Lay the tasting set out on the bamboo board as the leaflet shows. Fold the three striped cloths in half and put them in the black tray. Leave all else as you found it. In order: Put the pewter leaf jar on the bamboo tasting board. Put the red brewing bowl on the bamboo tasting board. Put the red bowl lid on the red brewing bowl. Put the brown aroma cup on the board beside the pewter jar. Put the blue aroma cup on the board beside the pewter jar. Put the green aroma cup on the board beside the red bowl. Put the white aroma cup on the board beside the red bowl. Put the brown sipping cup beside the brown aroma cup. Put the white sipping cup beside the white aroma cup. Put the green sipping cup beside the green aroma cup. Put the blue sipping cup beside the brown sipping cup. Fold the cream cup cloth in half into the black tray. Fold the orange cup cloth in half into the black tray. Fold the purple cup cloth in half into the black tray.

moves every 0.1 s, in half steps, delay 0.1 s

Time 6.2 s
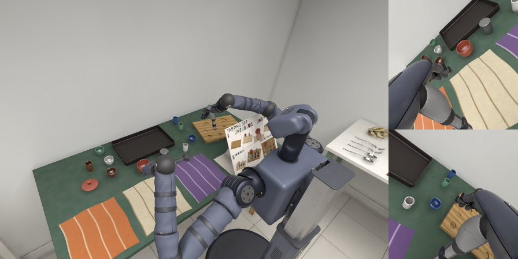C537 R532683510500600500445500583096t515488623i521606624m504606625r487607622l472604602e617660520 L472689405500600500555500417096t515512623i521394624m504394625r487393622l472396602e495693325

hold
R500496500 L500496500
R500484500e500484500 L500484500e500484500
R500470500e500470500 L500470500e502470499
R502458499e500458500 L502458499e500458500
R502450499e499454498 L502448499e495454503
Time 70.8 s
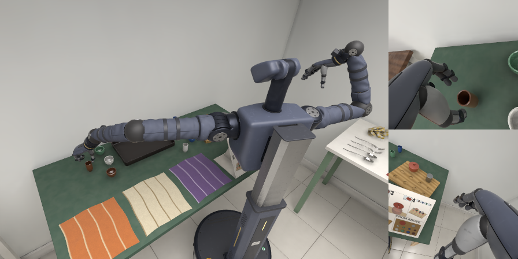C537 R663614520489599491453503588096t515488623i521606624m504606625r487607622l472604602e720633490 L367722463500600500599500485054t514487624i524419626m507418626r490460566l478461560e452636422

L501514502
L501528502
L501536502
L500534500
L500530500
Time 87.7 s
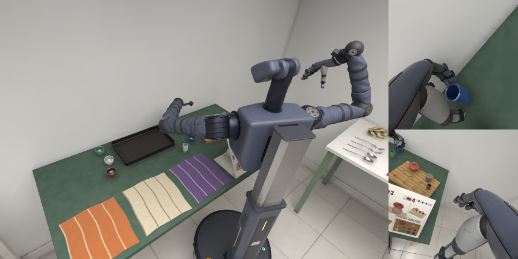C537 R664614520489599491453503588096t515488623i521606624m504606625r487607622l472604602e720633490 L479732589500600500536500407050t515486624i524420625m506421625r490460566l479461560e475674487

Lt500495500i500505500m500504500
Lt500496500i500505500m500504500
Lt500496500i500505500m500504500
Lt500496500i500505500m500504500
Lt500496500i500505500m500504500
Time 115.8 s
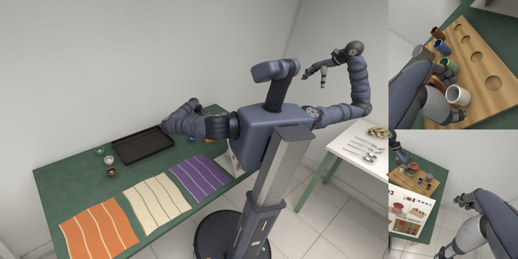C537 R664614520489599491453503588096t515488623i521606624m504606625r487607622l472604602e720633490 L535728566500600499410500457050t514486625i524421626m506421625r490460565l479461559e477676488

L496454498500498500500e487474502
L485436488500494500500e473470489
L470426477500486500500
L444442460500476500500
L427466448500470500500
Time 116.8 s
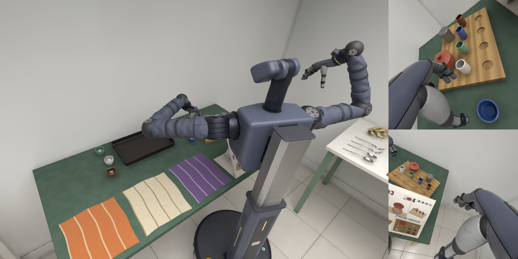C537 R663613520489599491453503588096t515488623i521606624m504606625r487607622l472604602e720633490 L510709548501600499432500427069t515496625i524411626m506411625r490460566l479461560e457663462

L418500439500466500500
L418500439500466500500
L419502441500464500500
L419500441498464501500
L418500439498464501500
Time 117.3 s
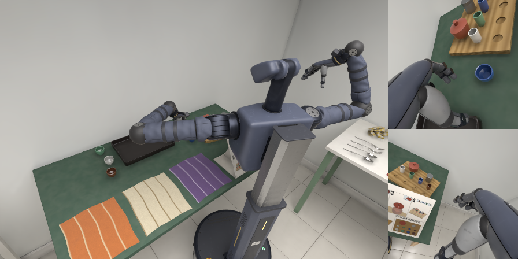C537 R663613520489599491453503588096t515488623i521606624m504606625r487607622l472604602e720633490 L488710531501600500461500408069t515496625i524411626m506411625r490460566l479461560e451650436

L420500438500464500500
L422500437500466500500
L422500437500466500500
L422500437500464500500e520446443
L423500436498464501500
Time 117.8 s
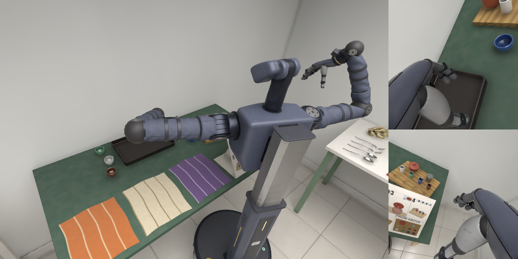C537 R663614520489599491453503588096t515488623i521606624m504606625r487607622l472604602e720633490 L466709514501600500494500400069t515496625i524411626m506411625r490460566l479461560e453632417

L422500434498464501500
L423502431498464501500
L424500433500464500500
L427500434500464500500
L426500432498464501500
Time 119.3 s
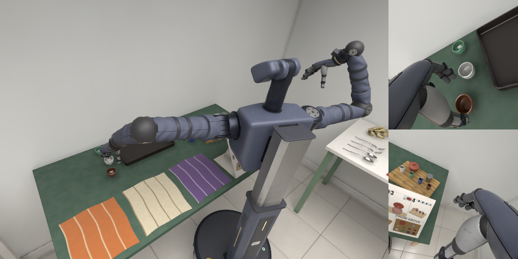C537 R664613520489599491453503588096t515488623i521606624m504606625r487607622l472604602e720633490 L404716459500600500582500442069t515496625i524411626m506411625r490460566l479461560e464617398

L486574490
L496560498
L500542500
L501528502
L500514500
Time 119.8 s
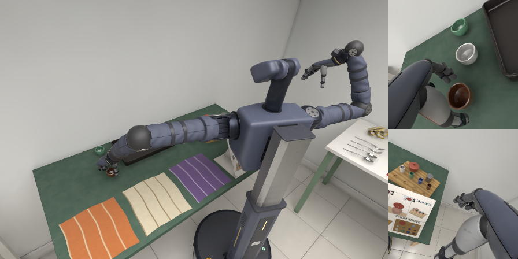C537 R663613520489599491453503588096t515488623i521606624m504606625r487607622l472604602e720633490 L400734456501600500585500448069t515496625i524411626m506411625r490460566l479461560e459629402

hold
hold
hold
Lt500497500i500503500m500505500
hold
Lt500497500m500505500
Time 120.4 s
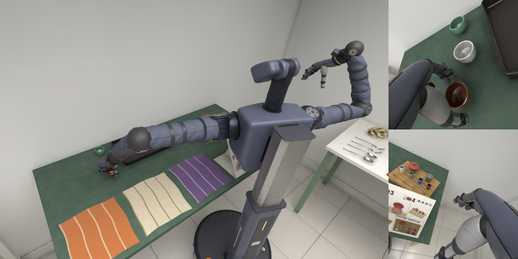C537 R664614520489599491453503588096t515488623i521606624m504606625r487607622l472604602e720633490 L400736456500600500585500448066t515494625i524413626m506414625r490460566l479461560e459631402

Lt500497500i500503500m500505500
Lt500497500i500503500m500505500
Lt500497500i500503500m500505500
Lt499497500i500504500m500505500
Lt499496500m500505500
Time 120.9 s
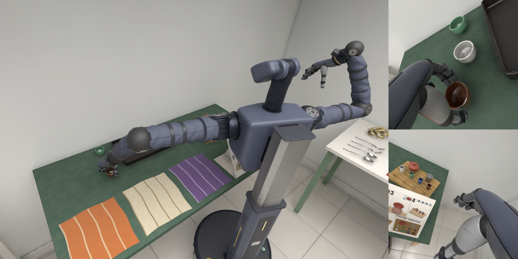C537 R663614520489599491453503588096t515488623i521606624m504606625r487607622l472604602e720633490 L400735456500600500585500448056t515490625i524417626m506422626r490460566l479461560e459631402

Li500504500m500505500
Lt500496500i500505500m500505500
Lt500496500i500506500m500501500
Lt500501500i500506500
Li500507499
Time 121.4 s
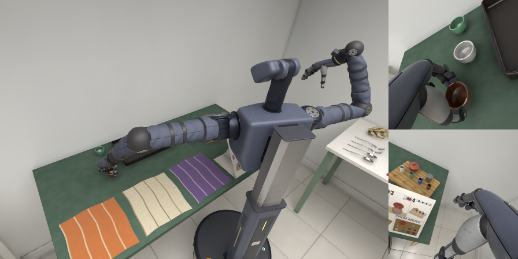C537 R663614520489599491453503588096t515488623i521606624m504606625r487607622l472604602e720633490 L400735456500600500585500448046t515487625i524424626m506426626r490460566l479461560e459631402

Lt500495499i500502499m500504499
Lt501488498i499502499m500505498r500500498l500499498
Lt502484498i499504499m500506498r500500497l501500497
Lt501487498i499506499r500500497l501500497
Lt501488499r500500497l501499497
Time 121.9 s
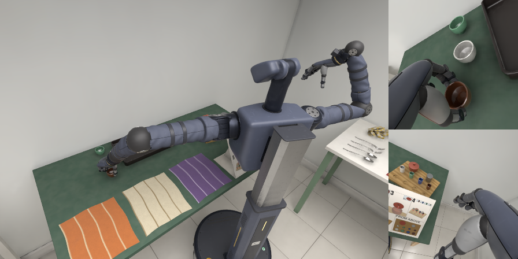C537 R663614520489599491453503588096t515488623i521606624m504606625r487607622l472604602e720633490 L400736456500600500585500448044t515485624i524425625m506427625r490460563l479461557e459631402

Lr500500497l501500498
Lr500500497l500500498
Lr500500497l500500498
L500492500
L501478502r500499498l500499498
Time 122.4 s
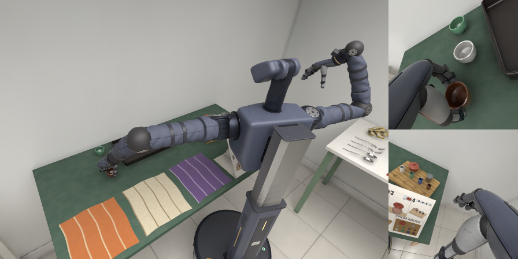C537 R663614520489599491453503588096t515488623i521606624m504606625r487607622l472604602e720633490 L400735456500600500585500448044t515485624i524425625m506427625r490460559l479460554e459631402

L502462499
L503446501
L508430504500502500500r499499499l500499499
L522420514500506500500e523450480
L539424529500512500500
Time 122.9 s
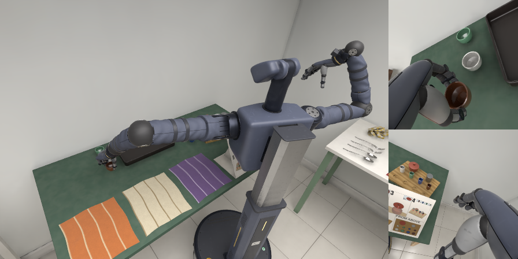C537 R663613520489599491453503588096t515488623i521606624m504606625r487607622l472604602e720633490 L401721457500600500585500447044t515485624i524425625m506427625r490459557l478459552e462622400

L561438544500520500500t500488498r500499499
L574458554500524500500
L581476559500526500500
L583488563499528498500
L584496561499528498500
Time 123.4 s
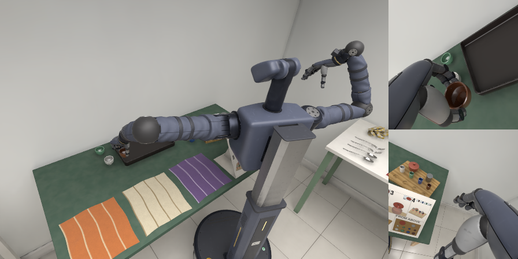C537 R664614520489599491453503588096t515488623i521606624m504606625r487607622l472604602e720633490 L420708470499600500572500430044t515485624i524425625m506427625r490458556l478459551e467614395

L584500561502528499500
L586500563502528499500
L586500563500526500500
L584500561500526500500
L583500563502528499500e478532522
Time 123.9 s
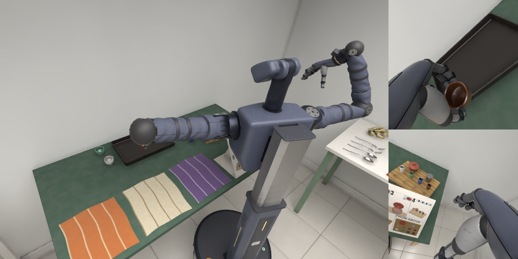C537 R664614520489599491453503588096t515488623i521606624m504606625r487607622l472604602e720633490 L443708488499600500551500414044t515485624i524425625m506427625r490458556l478459551e464618398

L584500561501528497500
L584500561501528497500
L584500561500528500500
L586500563500528500500
L586500563500526500500
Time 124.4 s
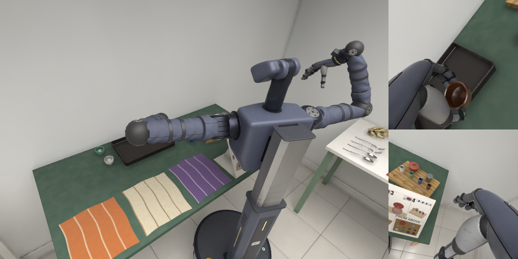C537 R663613520489599491453503588096t515488623i521606624m504606625r487607622l472604602e720633490 L466708505500600500527500404044t515485624i524425625m506427625r490458556l478459551e457627407

L584500561502526499500
L584498561502528499500
L586498560500528500500
L587500558500528500500
L587500558500528500500
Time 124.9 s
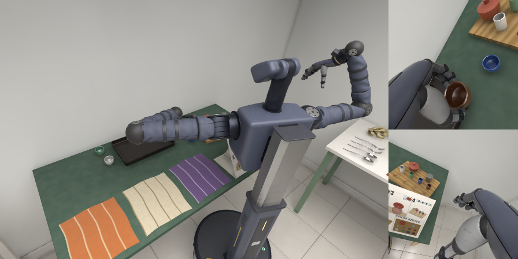C537 R663613520489599491453503588096t515488623i521606624m504606625r487607622l472604602e720633490 L490708522500600500501500400044t515485624i524425625m506427625r490458556l478459551e451642427

L588500556500526500500
L591498553502526499500e512546593
L591500550502528499500e516536593
L593498549501528502500
L593500546500528500500
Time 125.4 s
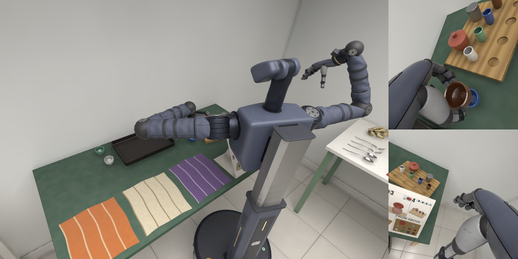C537 R663614520489599491453503588096t515488623i521606624m504606625r487607622l472604602e720633490 L515708536500600500475500403044t515485624i524425625m506427625r490458556l478459551e452656452

L595500545502528499500
L595498545502526499500
L594498543500526500500
L595500542500528500500
L595500542502528499500
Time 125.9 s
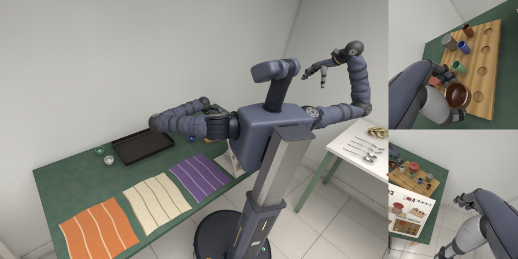C537 R663613520489599491453503588096t515488623i521606624m504606625r487607622l472604602e720633490 L541708549500600500450500413044t515485624i524425625m506427625r490458556l478459551e463664477

L595500542502526499500e562502579
L595498542502526499500e567498575
L595498542500528500500
L594500540500528500500
L595502542502526499500
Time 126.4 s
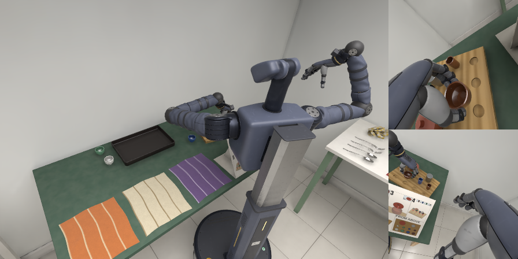C537 R663614520489599491453503588096t515488623i521606624m504606625r487607622l472604602e720633490 L568708561500600499429499429044t515485624i524425625m506427625r490458556l478459551e482666498

L594506543502526499500
L593512541502526499500
L585528537502524499500
L569548531502520499500
L545560520502514499500
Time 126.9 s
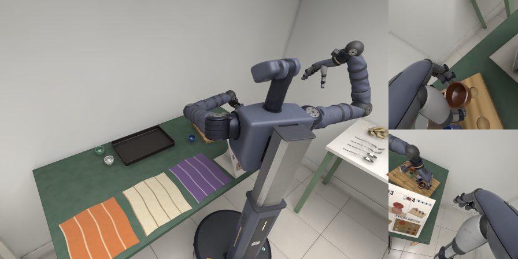C537 R664614520489599491453503588096t515488623i521606624m504606625r487607622l472604602e720633490 L593713572500600500414500449044t515485624i524425625m506427625r490458556l478459551e506667512

L517562508
L500548500
L497522499
hold
L500500500
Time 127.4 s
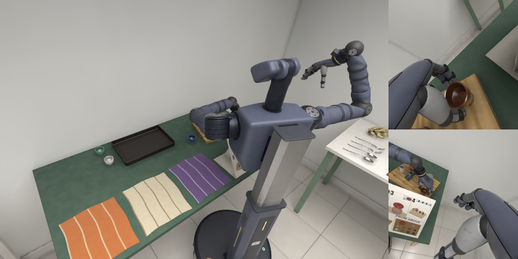C537 R663613520489599491453503588096t515488623i521606624m504606625r487607622l472604602e720633490 L597725574501600500412501452044t515485624i524425625m506427625r490458556l478459551e515673512

hold
L497506499
L497516499
L499518498
hold
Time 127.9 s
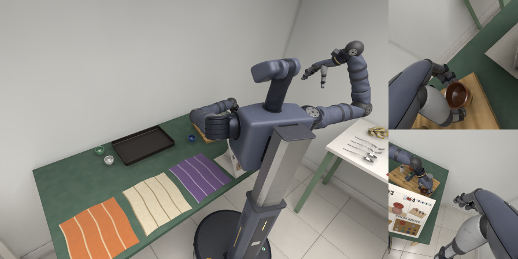C537 R663614520489599491453503588096t515488623i521606624m504606625r487607622l472604602e720633490 L597727574501600500412501452044t515485624i524425625m506427625r490458556l478459551e515674512

L500502500
hold
hold
L502504503499500503500
L504508507498500504500
L503512505
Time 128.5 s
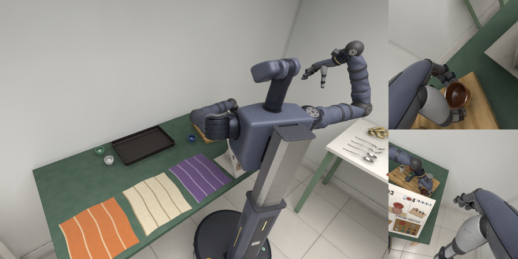C537 R663614520489599491453503588096t515488623i521606624m504606625r487607622l472604602e720633490 L597728574500600500412500452044t515485624i524425625m506427625r490458556l478459551e516674512

L501514502t501489499m500507498r500499499e504500502
L500514500
L498510501
hold
hold
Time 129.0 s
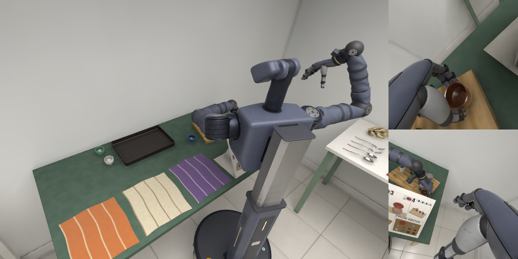C537 R663614520489599491453503588096t515488623i521606624m504606625r487607622l472604602e720633490 L597732575499600499412499452044t515486624i524426625m506428625r490457556l478459551e518675512

hold
Lt501494500i500503500m500503499
Lt500499500i500500501m500501500
Lt500501500i500498500m500498500
Lt500502500i500497500m500497500
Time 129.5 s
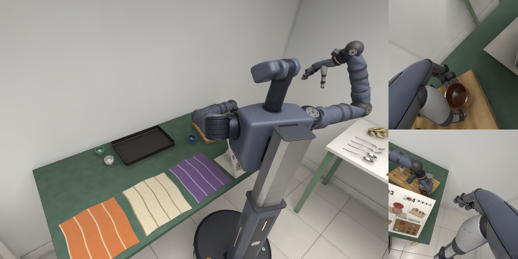C537 R664614520489599491453503588096t515488623i521606624m504606625r487607622l472604602e720633490 L597732575499600499412499452046t515487624i524425626m506427625r490457556l478459551e518675512

Lt500504500i500496500m500496500
Lt500507500i500492500m500490500r500501502l500501502
Lt500508500i500489500m500487500r500503503l501503503
Lt500505500r500502506l500502505
Lt500502500r500501504
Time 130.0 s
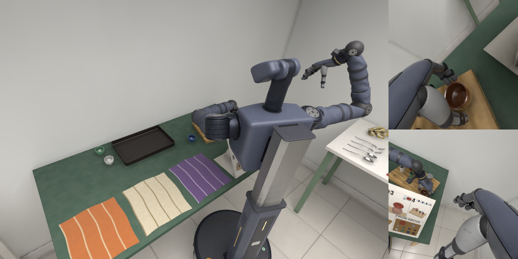C537 R664614520489599491453503588096t515488623i521606624m504606625r487607622l472604602e720633490 L597732575499600499412499452066t515495624i524414626m506414625r490459558l479461553e518675512

Ll500500502
Lr500500502l501500502
Lt500499500r500500502
Lr500500502l501500502
Lr500500502l500500502
Lr500500502
L499492498r500500502
L499480498
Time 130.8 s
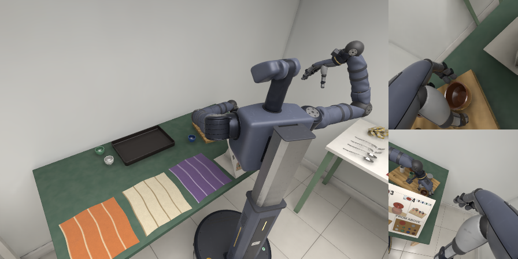C537 R664614520489599491453503588096t515488623i521606624m504606625r487607622l472604602e720633490 L597732575499600499412499452069t515495624i524411626m506412625r490460565l479461559e518675512

L500462500
L500446500
L488436493500496500500
L464434483500490500500
L439444473500484500500e423474486
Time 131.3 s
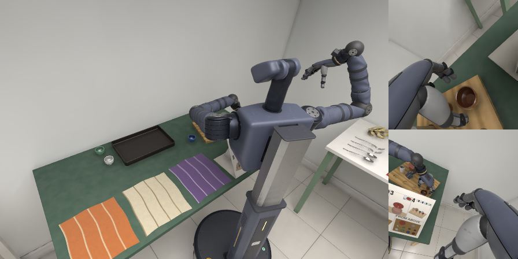C537 R664614520489599491453503588096t515488623i521606624m504606625r487607622l472604602e720633490 L595719574499600500413499450069t515495624i524411626m506412625r490460566l479461559e514670513

L419462465500480500500
L407480459499476498500
L403490456497476499500
L405496455498476501500
L406500457498474501500
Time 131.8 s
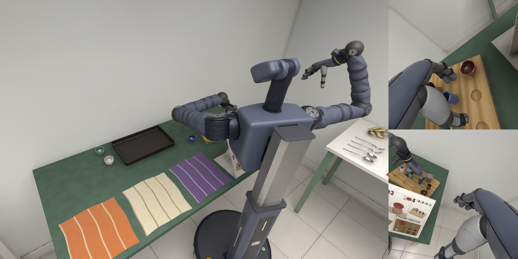C537 R663614520489599491453503588096t515488623i521606624m504606625r487607622l472604602e720633490 L572711563499600500425499433069t515495624i524411626m506412625r490460566l479461559e490667504

L406502457500474500500
L405502458500476500500e427490431
L405500458498476501500
L406500457498476501500
L406502457500476500500
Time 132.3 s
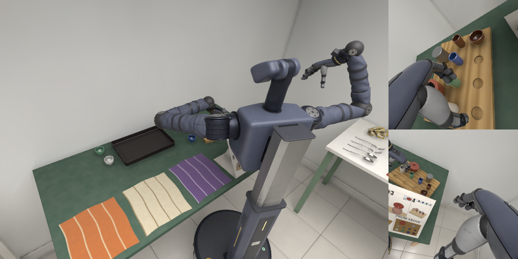C537 R663613520489599491453503588096t515488623i521606624m504606625r487607622l472604602e720633490 L546711551499600500444499417069t515495624i524411626m506412625r490460566l479461559e470666486

L405500458500474500500
L406500457497474499500
L406500457498476501500
L406500457500476500500
L406500457500476500500
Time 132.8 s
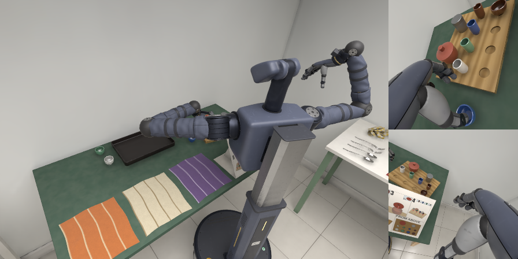C537 R663614520489599491453503588096t515488623i521606624m504606625r487607622l472604602e720633490 L520711539499600500465500406069t515495624i524411626m506412625r490460566l479461559e456661462

L405502455498476501500
L405500455500474500500
L406500457500474500500
L406500457500476500500
L406500457500476500500
